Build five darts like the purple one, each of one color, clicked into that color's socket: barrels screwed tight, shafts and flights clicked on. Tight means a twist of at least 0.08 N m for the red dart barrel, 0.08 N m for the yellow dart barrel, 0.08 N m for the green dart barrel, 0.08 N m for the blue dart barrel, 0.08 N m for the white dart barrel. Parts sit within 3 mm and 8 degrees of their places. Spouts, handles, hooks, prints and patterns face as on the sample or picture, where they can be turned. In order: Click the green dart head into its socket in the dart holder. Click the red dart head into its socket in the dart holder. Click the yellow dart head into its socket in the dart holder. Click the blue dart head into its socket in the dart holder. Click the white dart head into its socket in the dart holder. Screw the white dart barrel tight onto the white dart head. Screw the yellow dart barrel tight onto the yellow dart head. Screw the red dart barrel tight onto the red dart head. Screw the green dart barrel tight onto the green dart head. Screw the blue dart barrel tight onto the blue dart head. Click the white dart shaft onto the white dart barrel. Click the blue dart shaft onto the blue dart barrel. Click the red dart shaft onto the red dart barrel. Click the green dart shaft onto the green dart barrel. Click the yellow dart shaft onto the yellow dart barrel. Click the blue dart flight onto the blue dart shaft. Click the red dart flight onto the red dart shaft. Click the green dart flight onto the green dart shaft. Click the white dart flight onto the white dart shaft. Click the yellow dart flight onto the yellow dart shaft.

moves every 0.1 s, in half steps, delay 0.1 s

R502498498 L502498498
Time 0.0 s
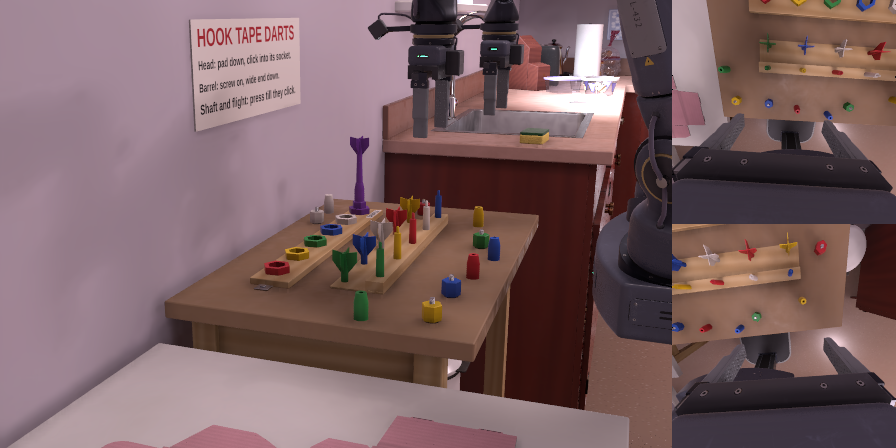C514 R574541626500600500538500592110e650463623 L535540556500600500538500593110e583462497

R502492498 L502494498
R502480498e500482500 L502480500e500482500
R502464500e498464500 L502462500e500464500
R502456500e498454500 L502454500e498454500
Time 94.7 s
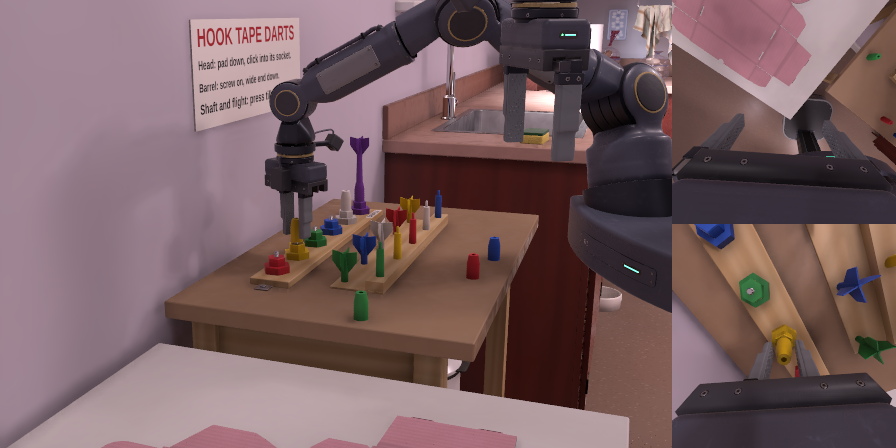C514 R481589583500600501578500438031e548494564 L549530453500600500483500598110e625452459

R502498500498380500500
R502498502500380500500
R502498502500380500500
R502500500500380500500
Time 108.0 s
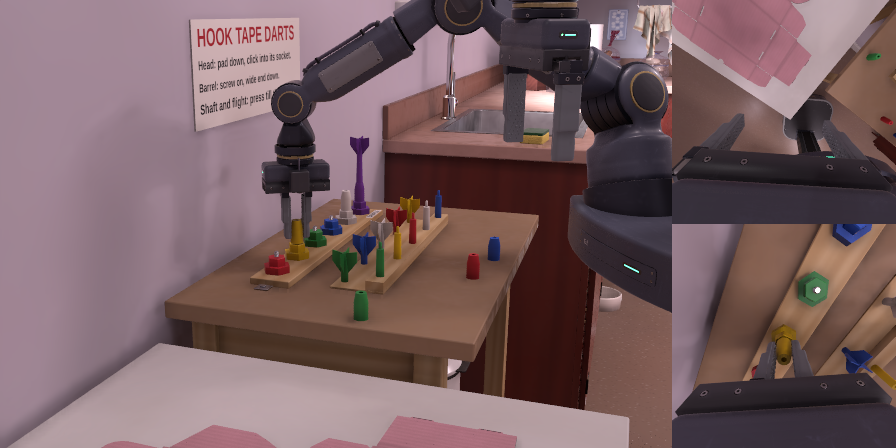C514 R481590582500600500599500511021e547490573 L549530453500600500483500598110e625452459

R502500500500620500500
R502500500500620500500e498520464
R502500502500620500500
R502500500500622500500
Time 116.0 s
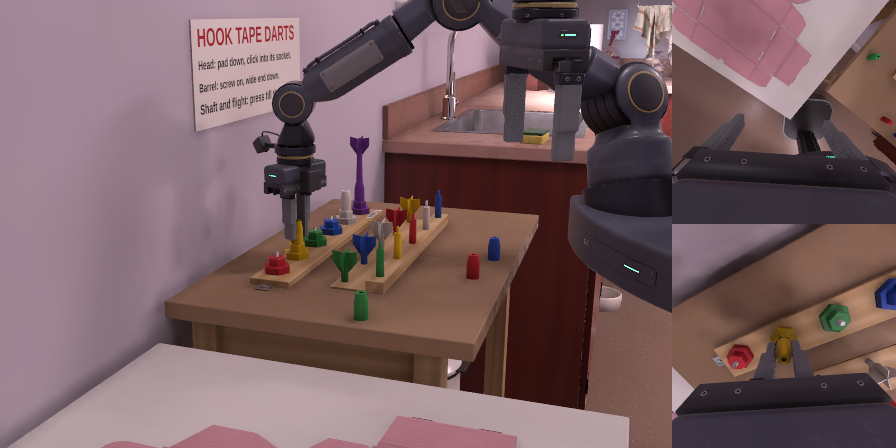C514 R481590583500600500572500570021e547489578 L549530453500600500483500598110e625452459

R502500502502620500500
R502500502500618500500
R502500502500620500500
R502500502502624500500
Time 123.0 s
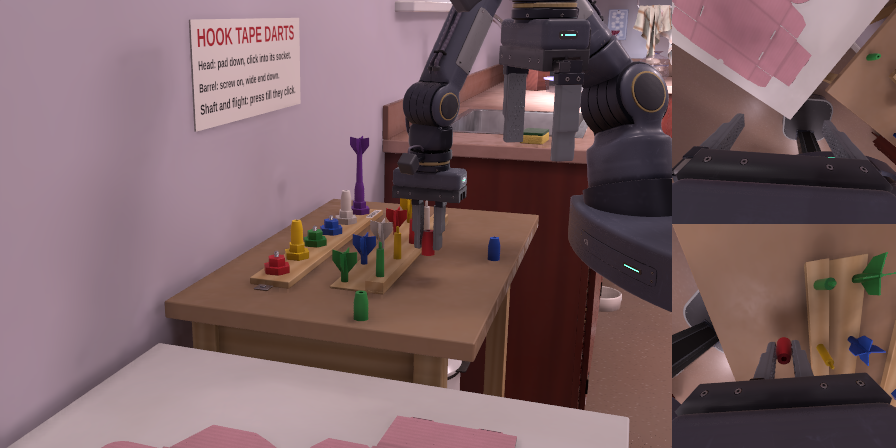C514 R529586562500600500402500522021e567466592 L549530453500600500483500598110e625452459

R383462501500382500500e457544535
R383472503500384500500e450554526
R381480501498382502500
R381490501498384502500
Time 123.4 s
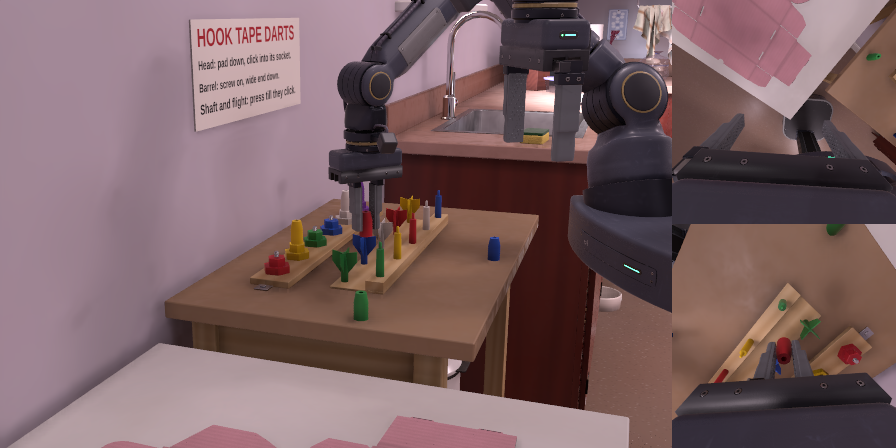C514 R504580562501600500420500439021e557477599 L549530453500600500483500598110e625452459

R381494501500384502500
R387498500500382502500
R401500500498388502500
R435500500498416502500
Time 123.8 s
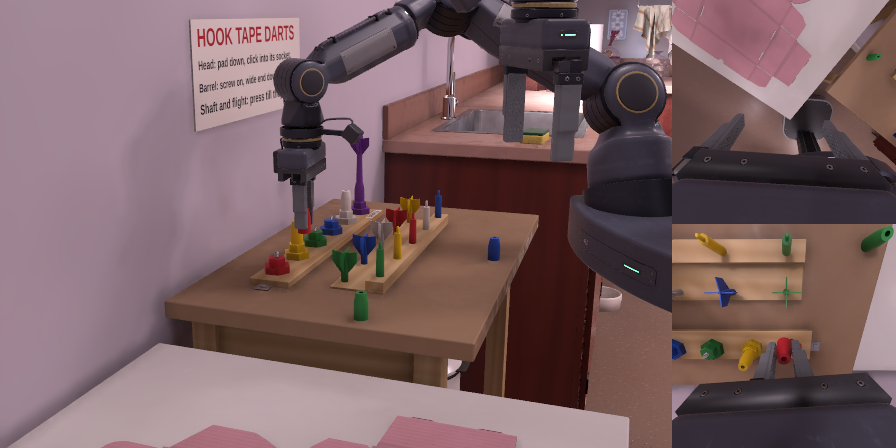C514 R482579563501600500483500401021e548491599 L549530453500600500483500598110e625452459

R468498501500446502500
R486496500500460502500
R489498498500464502500e488524498
R489500498500466500500e487546518
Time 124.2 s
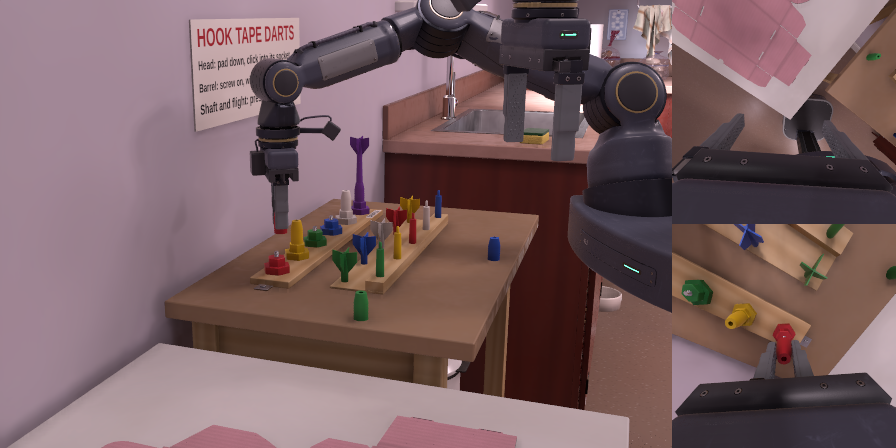C514 R474579563500600500527500404021e542501597 L549530453500600500483500599110e625452459

R494500499500476500500e484556529
R498500502500488500500e490548526
R500496502500496502500
hold
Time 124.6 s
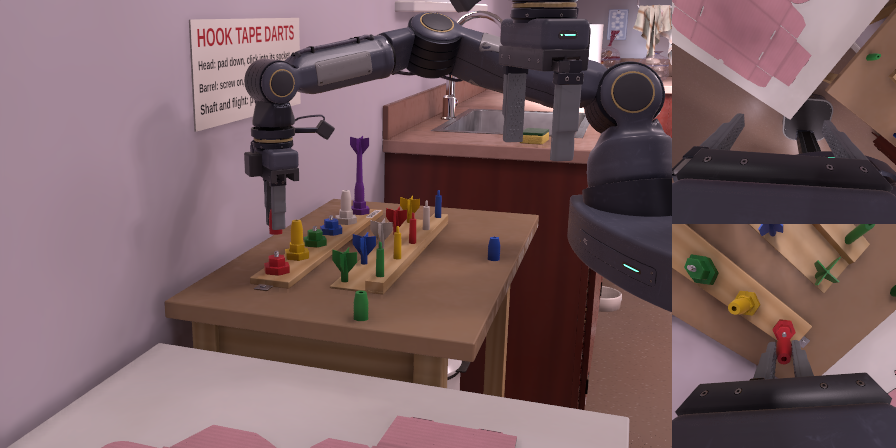C514 R473580563500600500538500407021e540509602 L549530453500600500483500598110e625452459

hold
hold
R502518500
R504534499
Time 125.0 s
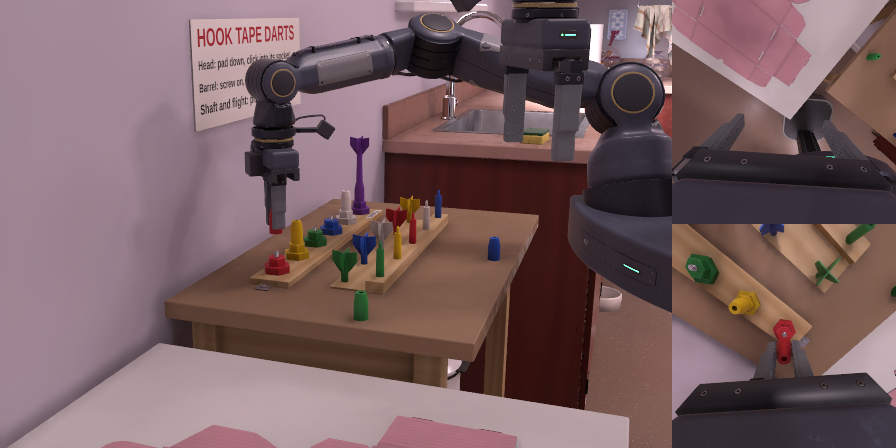C514 R473580563500600500538500407021e541509602 L549530453500600500483500598110e625452459

R504538501
R502530500
R502522500
R502516500
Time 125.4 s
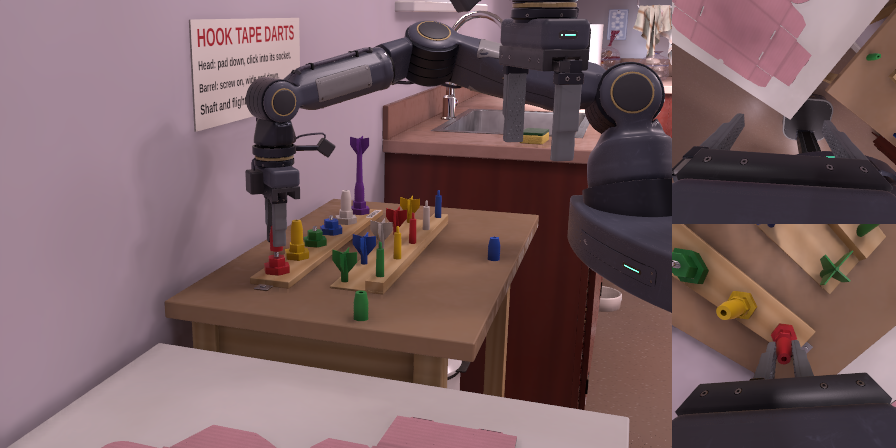C514 R473587563500600500538500407021e540512602 L549530453500600500483500598110e625452459

R502510502
hold
hold
R502504502500528500500
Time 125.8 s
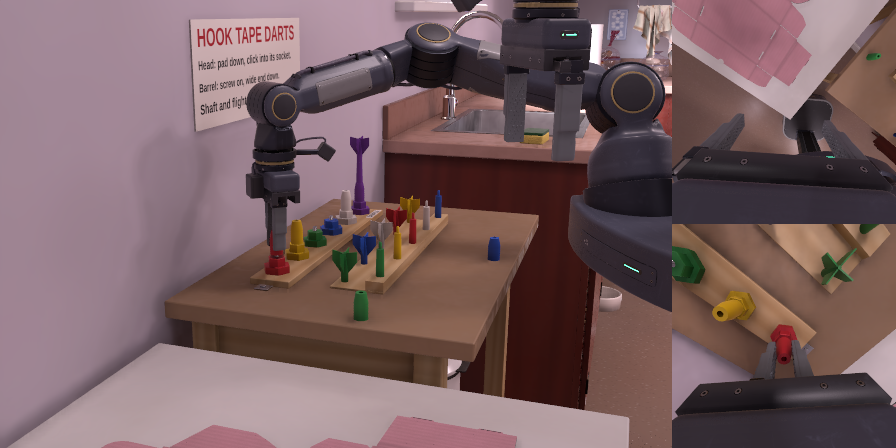C514 R473588563500600500538500407021e539513602 L549530453500600500483500598110e625452459

R502504500500560500500e498508498
R502504500500590500500
R502504500500610500500
R502504500500620500500
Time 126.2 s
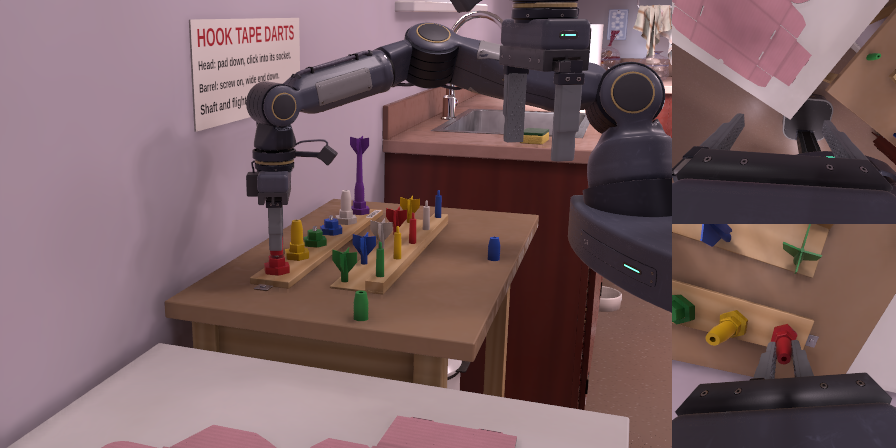C514 R473588563500600500478500402021e540512601 L549530453500600500483500598110e625452459

R502504500500620500500
R502504500500624500500
R502504500500622500500
R502504500500624500500e498498490
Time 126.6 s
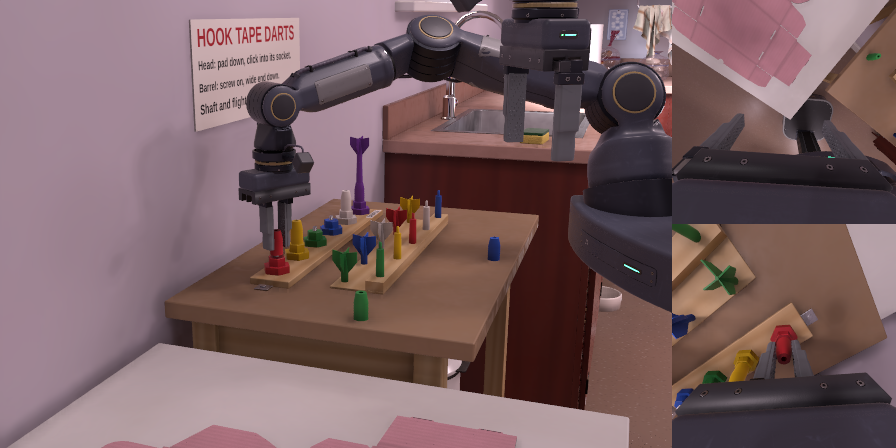C514 R473588563500600500411500454021e540509599 L549530453500600500483500598110e625452459

R502504500500624500500
R502504500498624500500
R502504500498622500500
R502504500500624500500
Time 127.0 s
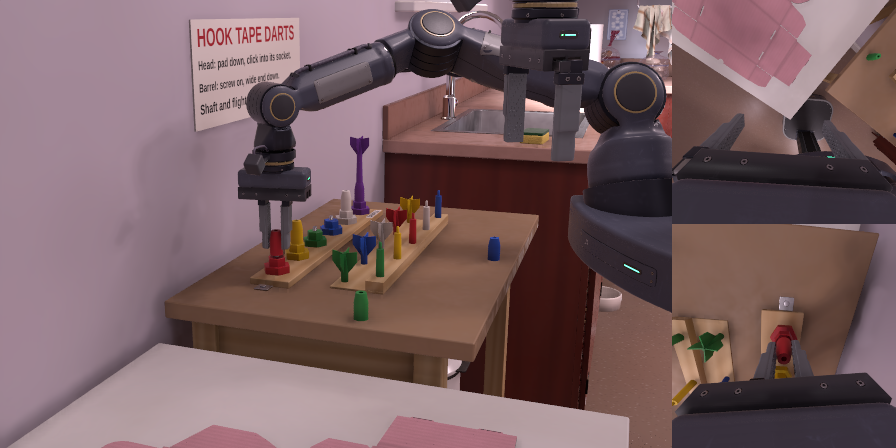C514 R473588563500600500405500531021e540508597 L549530453500600500483500598110e625452459

R500504500500622500500
R500504500500624500500e500498490
R500504500500624500500
R500504502500622500500
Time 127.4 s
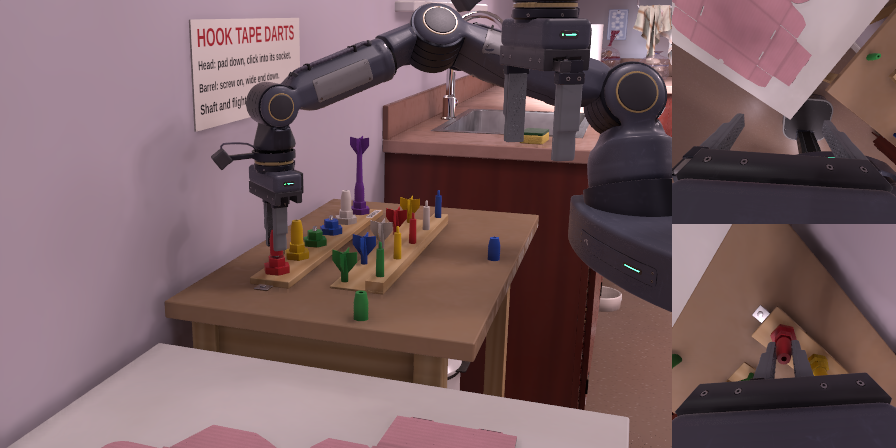C514 R473588563500600500464500593021e540506595 L549530453500600500483500598110e625452459

R500504502500624500500
R502504502500626502500
R502504502500624502500
R502504502500620500500
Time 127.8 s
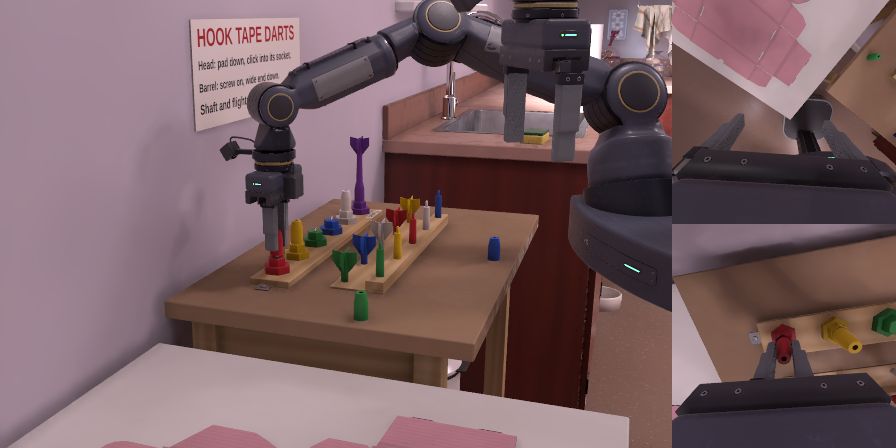C514 R473588563500600500559500580021e541502591 L549530453500600500483500598110e625452459

R502504502500624500500e498500486
R502504502500624500500
R502504502500624500500
R502504502500622500500
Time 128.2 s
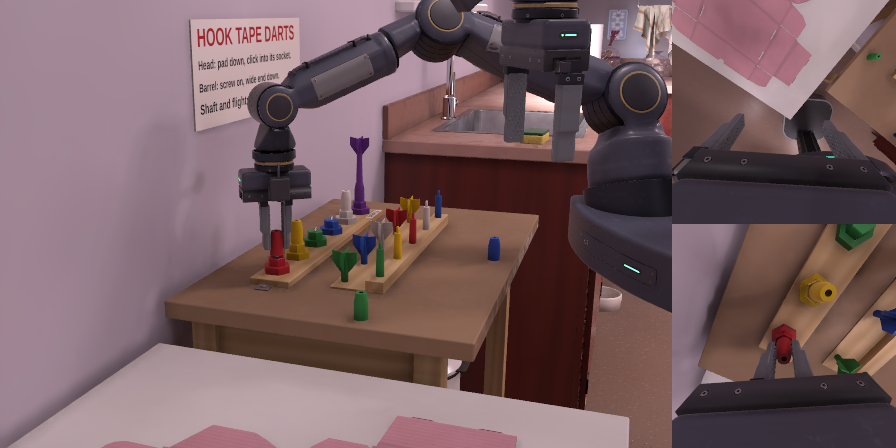C514 R473588563500600500600500504021e542501588 L549530453500600500483500598110e625452459

R502504502500624500500
R502504502500624500500
R502504502500620500500
R502504502500590500500e498502486
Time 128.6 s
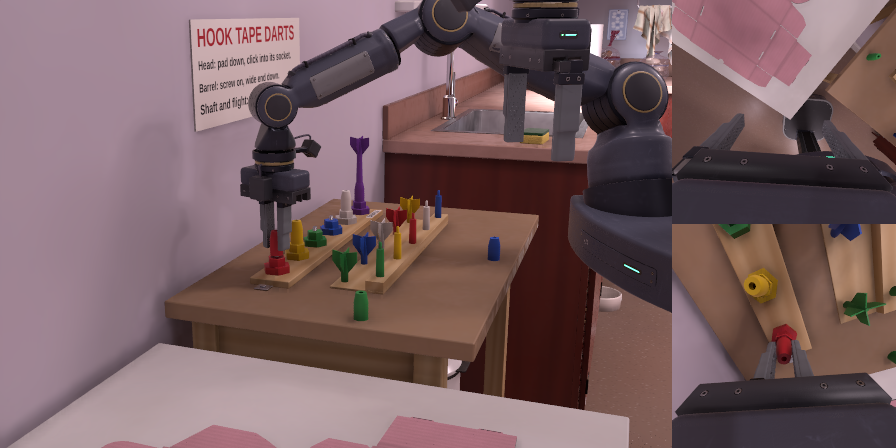C514 R473589563500600500567500426021e542499583 L549530453500600500483500598110e625452459

R502504502500562500500
R504506501500546500500e501500480
R504506501502542500500e505498444
R504508501502542498500e510504413
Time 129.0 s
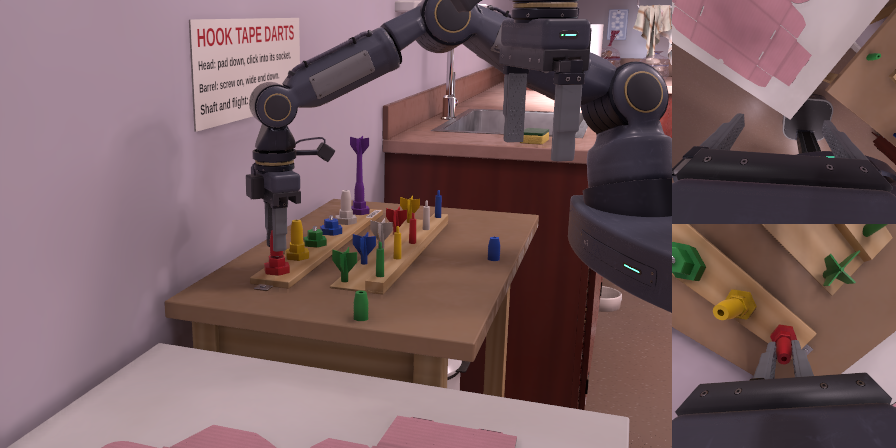C514 R473589563500600500537500407021e543498581 L549530453500600500483500598110e625452459

R504508501500540498500e513514403
R504506501502534500500e512524411
R504506501502530500500e510534423
R505508503502528500500e508544428
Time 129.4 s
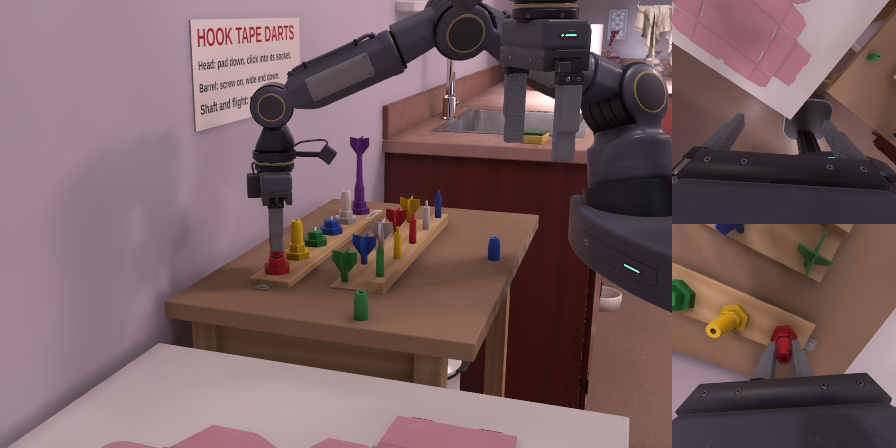C514 R473589563500600500511500401021e545499563 L549530453500600500483500598110e625452459

R505508503502528500500e508558426
R505506503502526500500e506578426
R502504502502518500500e504568449
hold
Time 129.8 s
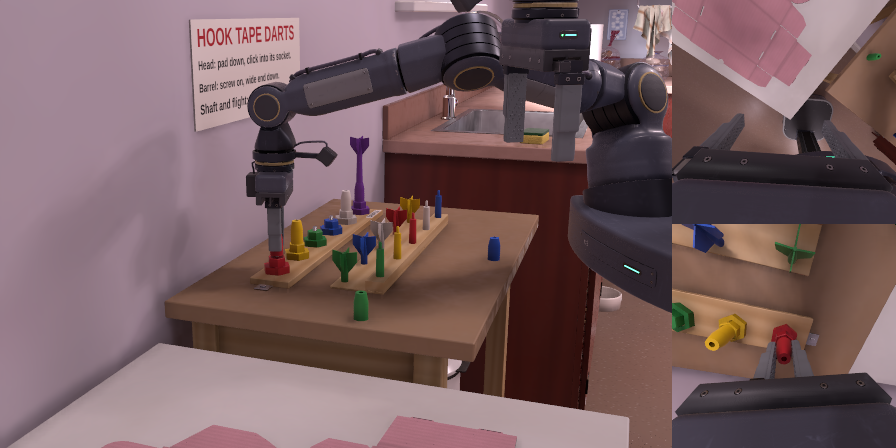C514 R473589563500600500491500400021e548512546 L549530453500600500483500598110e625452459

hold
hold
R502504502500500500510
hold
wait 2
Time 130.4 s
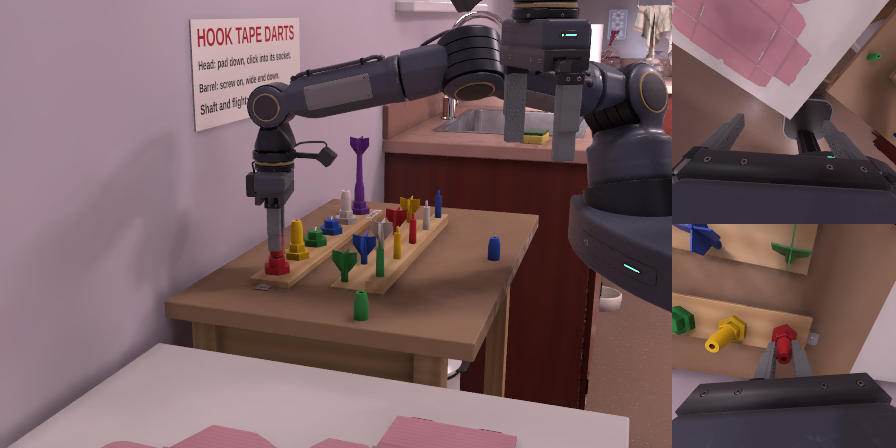C514 R473589563500600500490500400021e548513545 L549530453500600500483500598110e625452459

hold
hold
hold
R502498500500480500500
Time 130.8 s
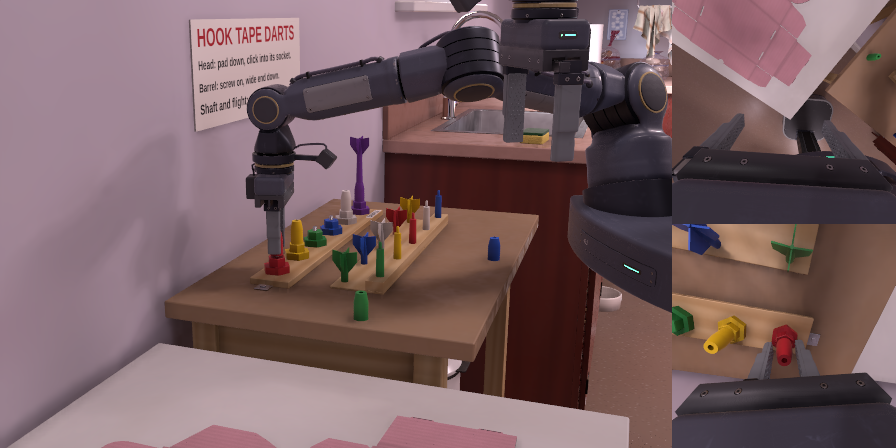C514 R473589563500600500490500400031e548513545 L549530453500600500483500598110e625452459

R502498502500454500500
R502498502500422500500e499498504
R502496502500396500500
R502498500500382500500
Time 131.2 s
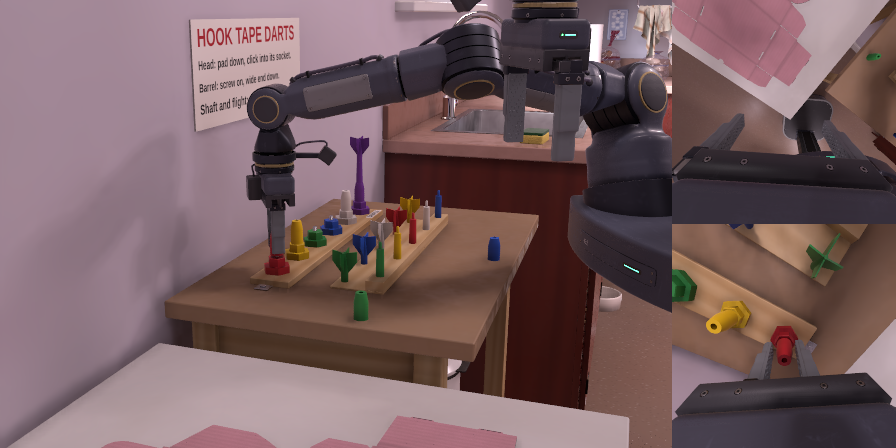C514 R473589563500600500532500405031e548513546 L549530453500600500483500598110e625452459

R500498502500380500500e496494511
R500498502500376500500
R502498502500380500500
R502496502500382500500
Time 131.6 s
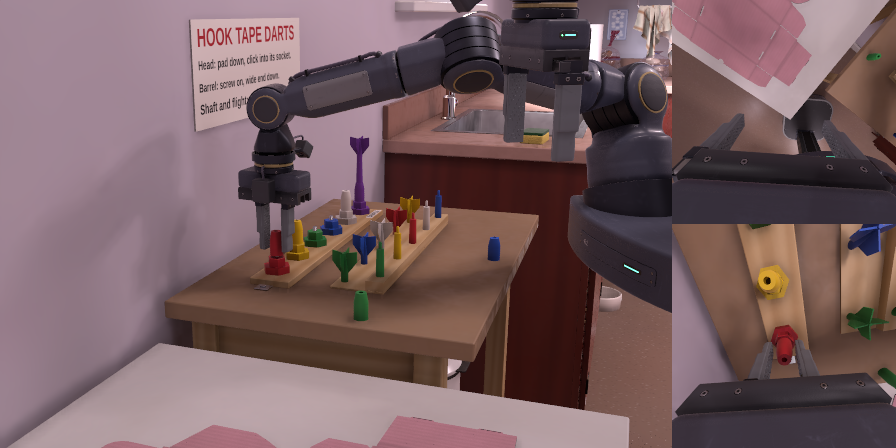C514 R473589563500600500597500475031e548509548 L549530453500600500483500598110e625452459

R502498502500378500500e496490513
R502498502498378500500
R502500502500378500500e496492513
R502498502500378500500
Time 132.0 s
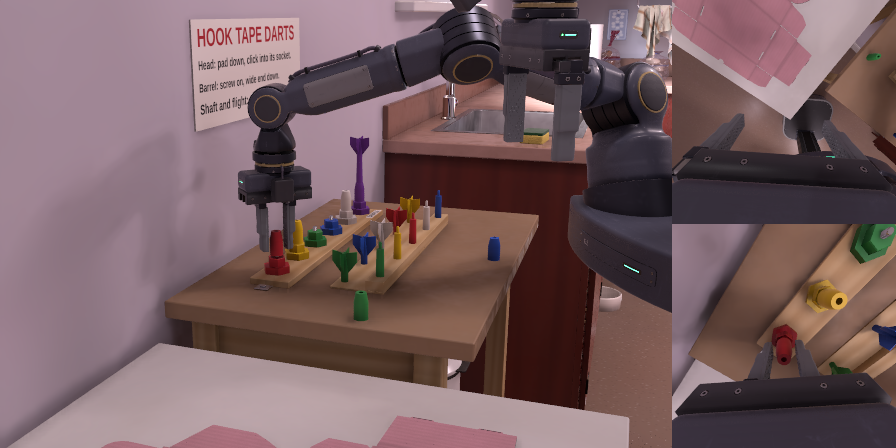C514 R473589563500600500587500550031e547507550 L549530453500600500483500598110e625452459

R502498500500376500500
R502498502500380500500e496494513
R502498502500380500500
R502500502500380500500
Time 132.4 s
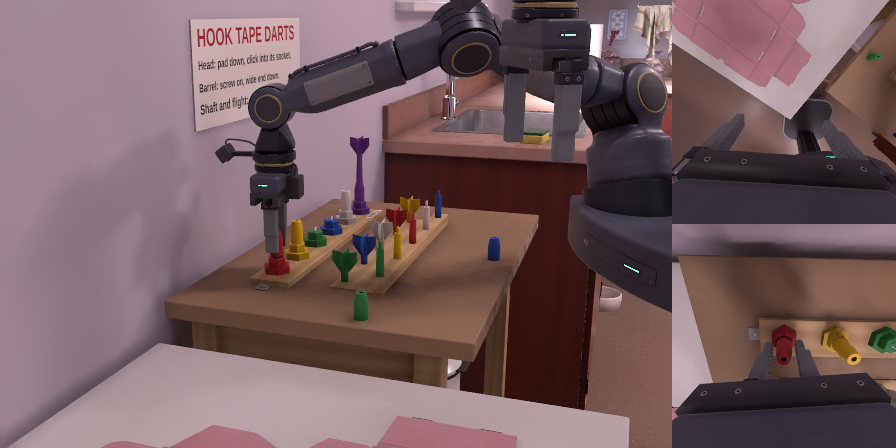C514 R473589563500600500515500599031e547504553 L549530453500600500483500598110e625452459

R502498502500378500500
R502498502500382500500e496496515
R502498500500382500500
R502500500500380500500
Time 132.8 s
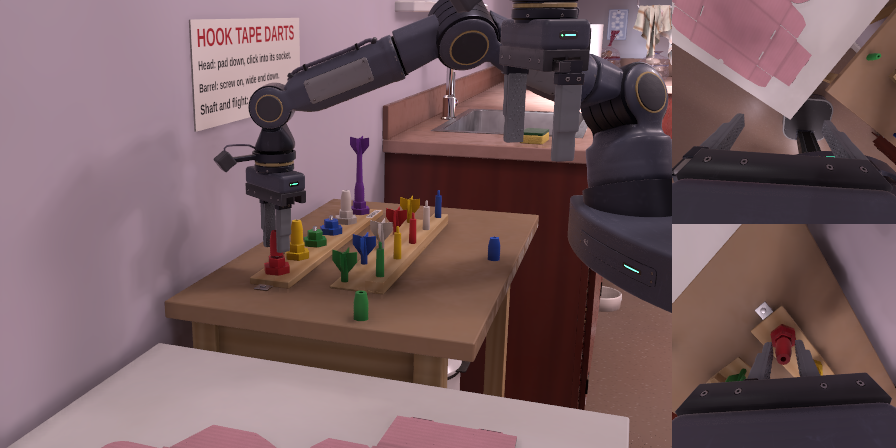C514 R473589563500600500433500574031e546502557 L549530453500600500483500598110e625452459

R500498502500376500500
R502498502500380500500e495496519
R502498502500378500500
R502498502500380500500
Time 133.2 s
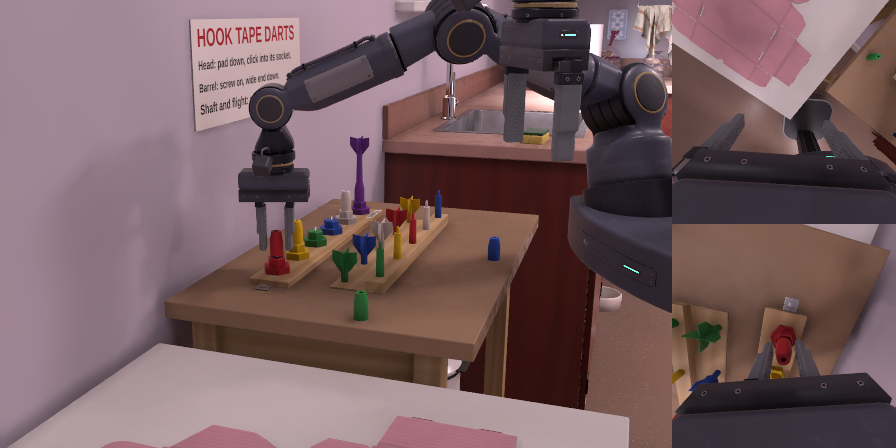C514 R473589563500600500402501482031e545500562 L549530453500600500483500599110e625452459

R500498502498380500500e495498519
R502498500498380500500
R502498500500380502500
R502498500500402502500
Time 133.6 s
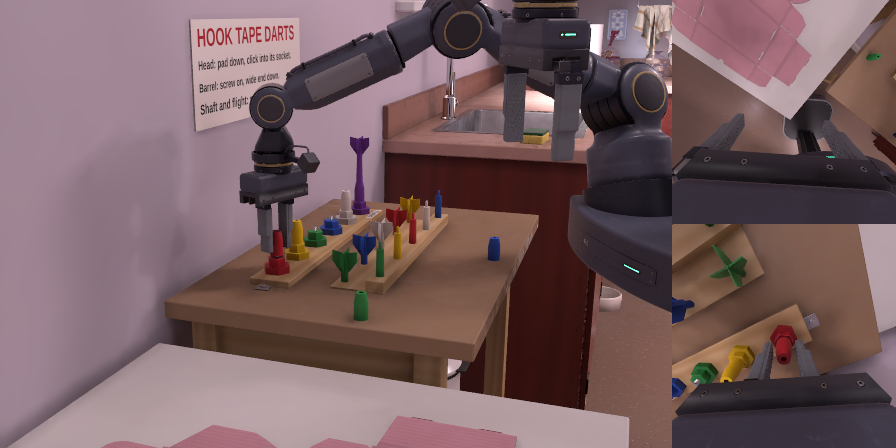C514 R473589563500600500451500413031e545498567 L549530453500600500483500598110e625452459

R502498502500434500500
R502500502500454500500
R502500502500460500500
R504500499500460500500e493502530
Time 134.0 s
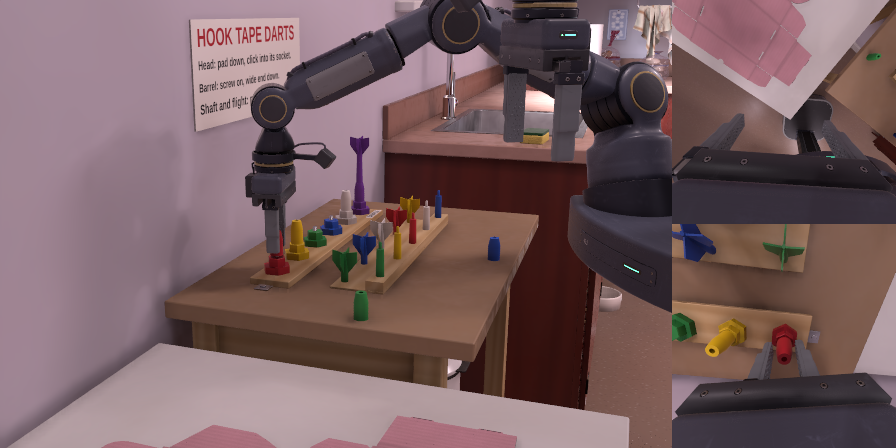C514 R473589563500600500487500401031e544498569 L549530453500600500483500598110e625452459

R504500501500460500484e488504565
R502498502500466500500e485512580
R502498502498470500500e486520577
R502498500498472500500e487530571
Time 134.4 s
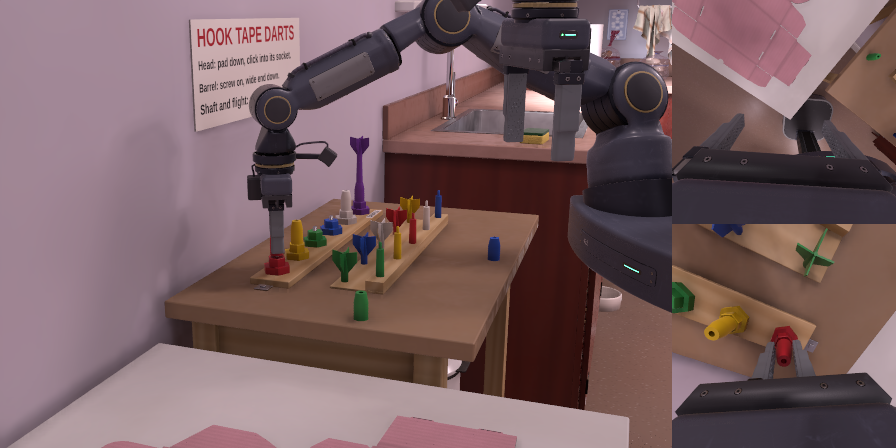C514 R473589563500600500517500401021e542499584 L549530453500600500483500599110e625452459

R502498500500472500500e485546571
R502498500500474500500e487556567
R500496500498484500493
Re496520515
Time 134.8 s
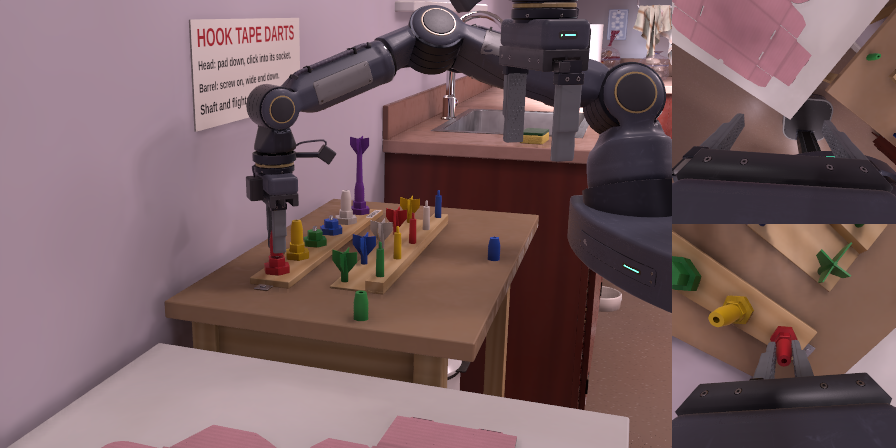C514 R473589563500600500533500406021e540506596 L549530453500600500483500598110e625452459

hold
hold
R500496500500526502500
R500496500500558502500
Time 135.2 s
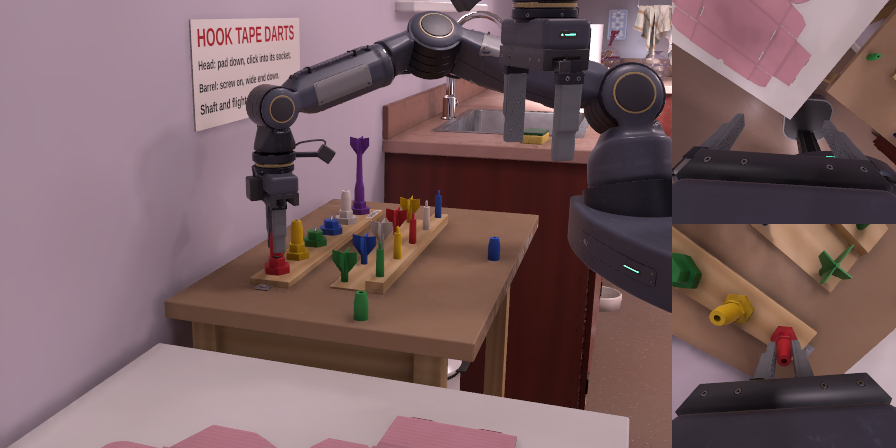C514 R473589563501600500527500404021e540508598 L549530453500600500483500598110e625452459

R500498500500588502500
R500498500500608502500
R500498500500618502500
R500498502500622500500
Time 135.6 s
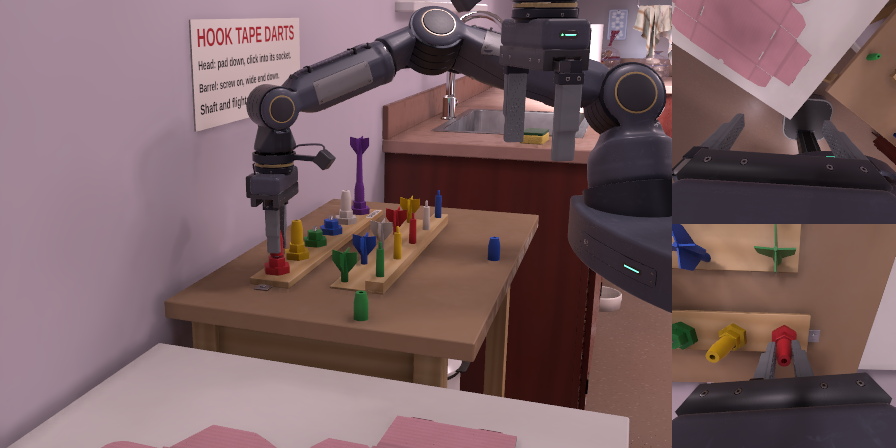C514 R473589563500600500465500406021e540507596 L549530453500600500483500598110e625452459

R500498502500622500500
R500498502502622502500
R500498502502620502500
R500498502502622500500e502496488
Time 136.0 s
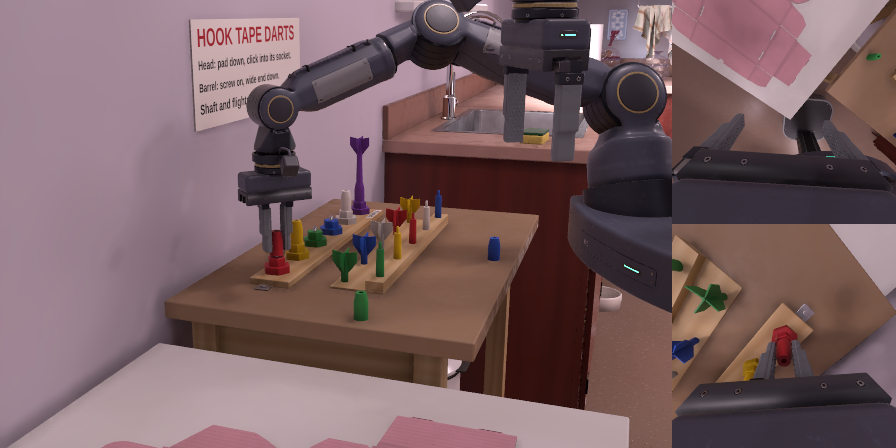C514 R473589563500600500402500479021e541503592 L549530453500600500483500598110e625452459

R502498502500620500500
R502498502500622500500
R502498502502622500500
R502498502502624500500
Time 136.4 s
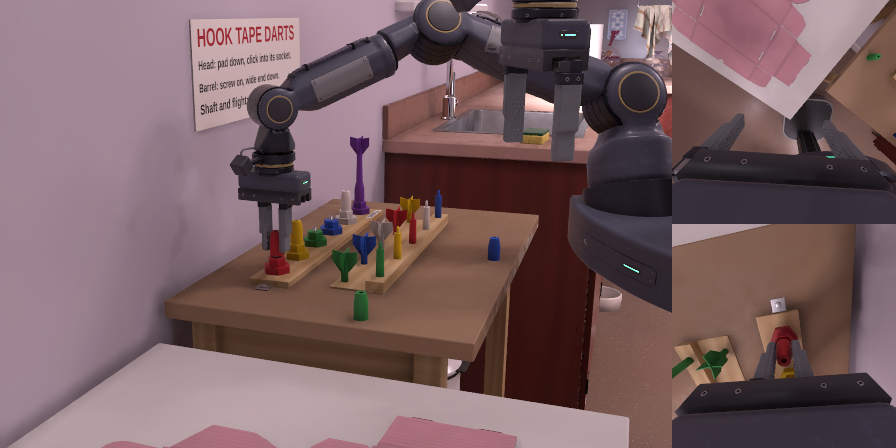C514 R473589563500600500422500563021e541502589 L549530453500600500483500598110e625452459

R502498502500620500500
R502498502502622500500
R504498501502620500500
R504498501500620500500
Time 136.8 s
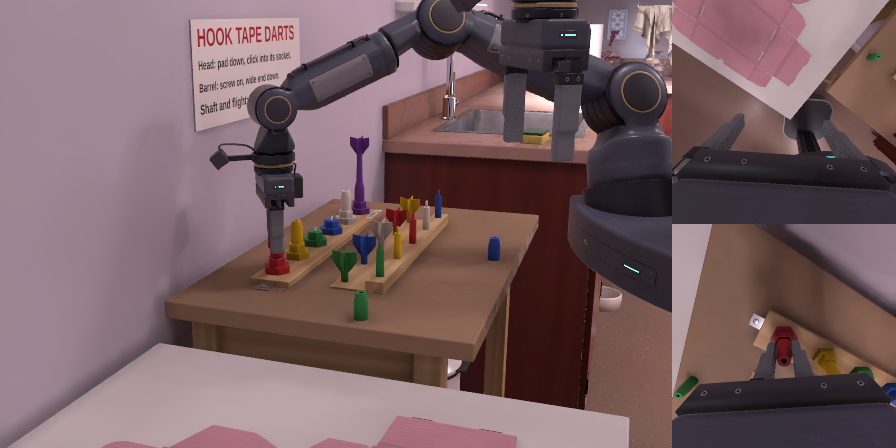C514 R473589563500600500500500600021e542500585 L549530453500600500483500598110e625452459

R504498501500622500500
R504498501502622500500
R504498499500622500500
R502498500500620500500
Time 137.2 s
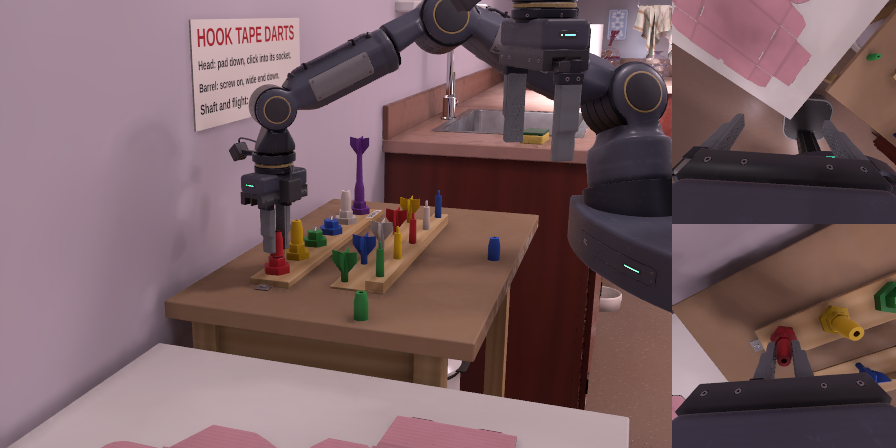C514 R473589563500600500570500571021e543498581 L549530453500600500483500598110e625452459

R502498500500622500500
R502498500500620500500
R502498500500622500500
R502498500500624500500e501504482
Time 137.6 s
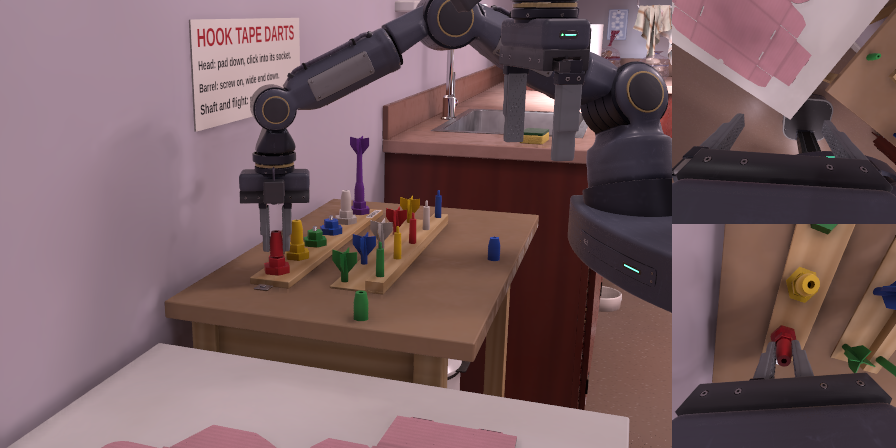C514 R473590563500600500598500480021e544498575 L549530453500600500483500599110e625452459

R502498500500624500500
R502498500500616500500
R500498500500586500500
R500498500500560500500
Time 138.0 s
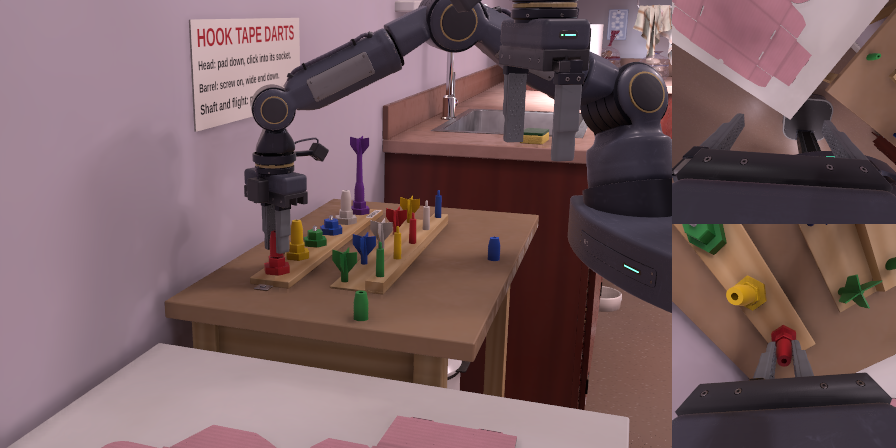C514 R473590563500600500558500419021e544498572 L549530453500600500483500599110e625452459

R500498500500544500500
R500498500500542502500
R500498500500540502500
R502500502500538500510e505512457
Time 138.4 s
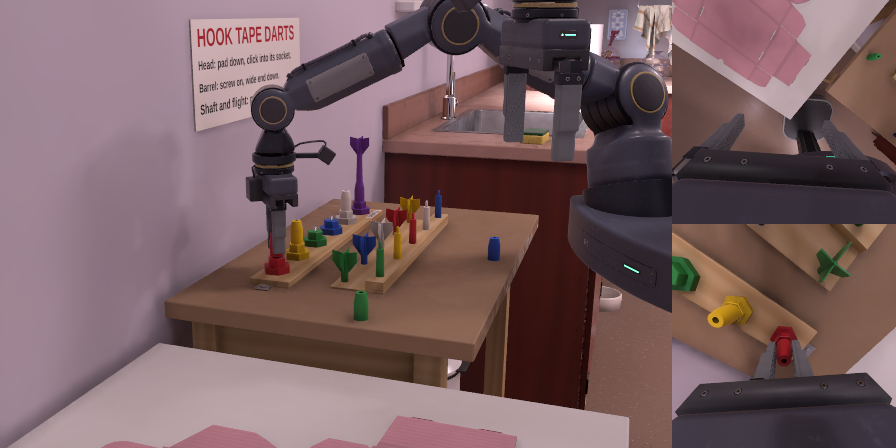C514 R473590563500600500527500404021e544498569 L549530453500600500483500598110e625452459

R502500502500532500500e509522432
R502500502500528502500e510530427
R502500502500526500500e511544431
R503500504502526500500e509560430
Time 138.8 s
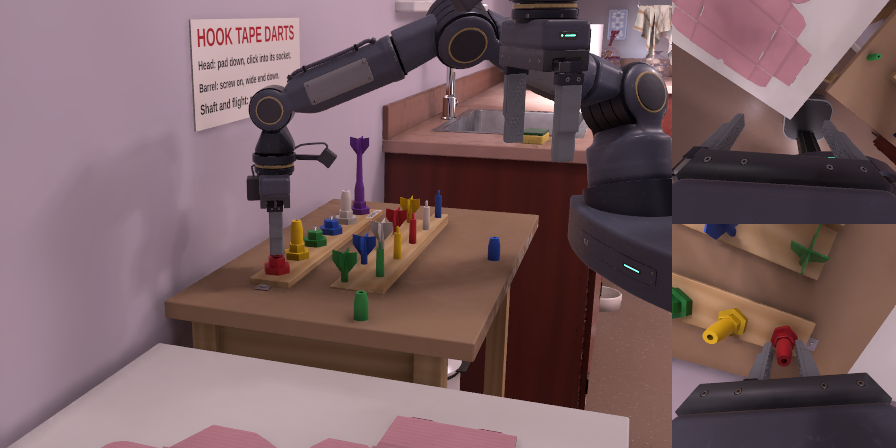C514 R473590563500600500502500400031e546504555 L549530453500600500483500598110e625452459

R500498502502524500500e509574434
R500496498500514502500e507556456
R500496498
hold
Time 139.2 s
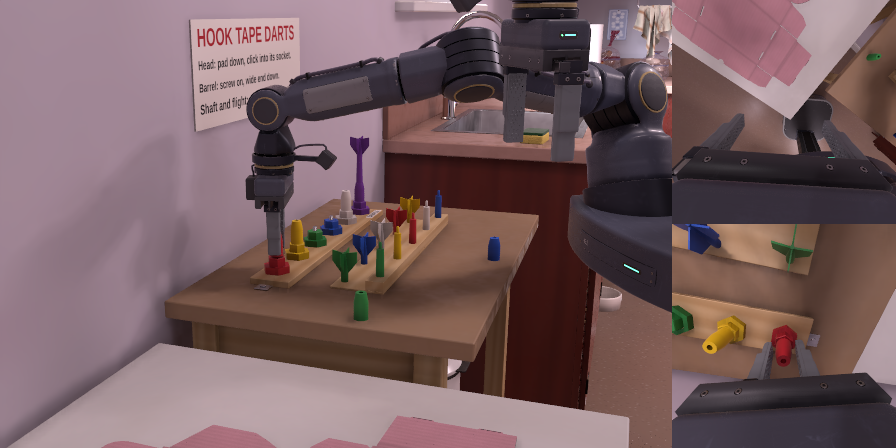C514 R473589562500600500491500400031e548514545 L549530453500600500483500598110e625452459

hold
hold
hold
R502498502500474500500
R502498502500444500500
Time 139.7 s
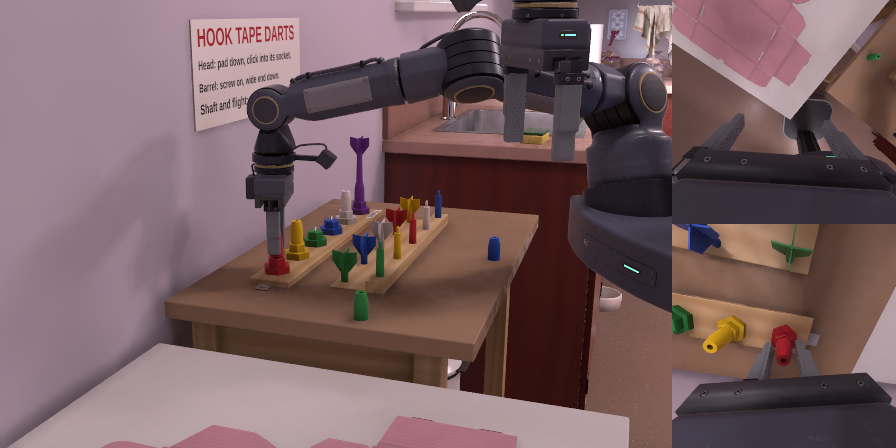C514 R473589563500600500491500400031e548514545 L549530453500600500483500598110e625452459

R502498502500412500500
R503498504500392500500e497492509
R502498502500380500500
R502498500500380500500e495494509
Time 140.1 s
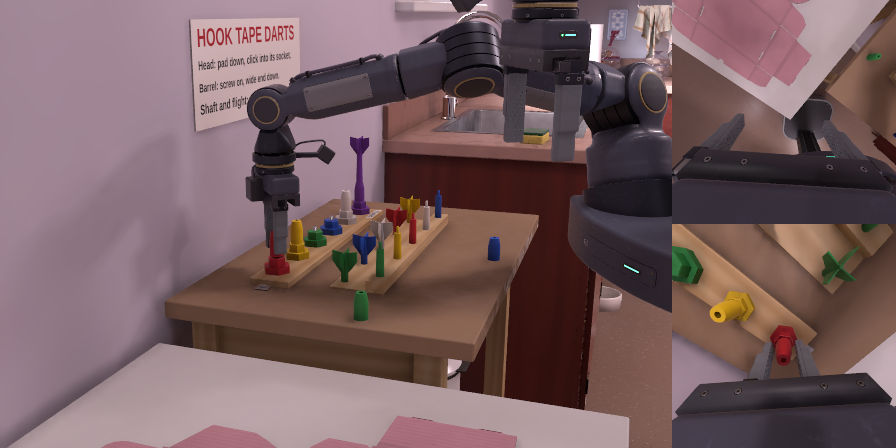C514 R473589563500600500548500412031e548512546 L549530453500600500483500598110e625452459

R500496502500378500500
R502498502500378500500
R502498502498378500500e496490513
R502498502500380500500
